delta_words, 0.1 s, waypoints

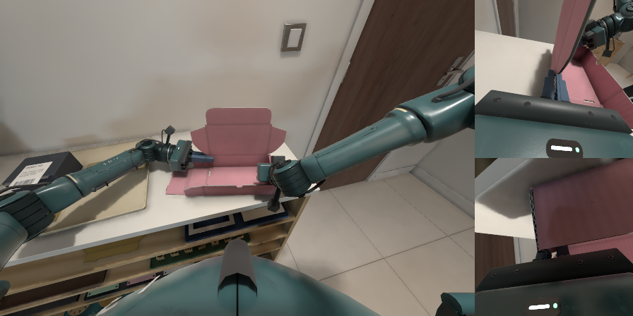R 109 397 374, -1 66 75, -100 -1 0, 9. L -93 387 416, 99 15 0, 0 -1 -100, 3. Base. Head 0 43. Camera 433, 0 68 73, 100 0 0

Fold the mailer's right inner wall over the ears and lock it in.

R left 1 down 17 away 1 tipnear 1 cw 1 close 3 L right 1 down 6 near 2 tipnear 1 cw 1 tipleft 1 close 3 B500501500 E501500
